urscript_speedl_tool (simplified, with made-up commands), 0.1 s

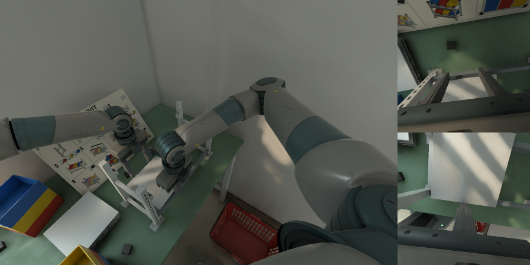R -78 610 302, -2 100 2, 53 0 85, 0. L -245 611 405, 5 100 -3, 53 0 85, 80. Base. Head -26 45. Camera 700, 0 71 71, 100 0 0

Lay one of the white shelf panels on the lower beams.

right: speedl(in_tool([0.000, 0.000, 0.000, 0.00, 0.00, 0.00]), a=5)
right: rq_move(255)
left: speedl(in_tool([0.000, 0.000, 0.000, 0.00, 0.00, 0.00]), a=5)
left: rq_move(95)
set_base([0.000, 0.000, 0.00])
set_head([0.00, 0.00])
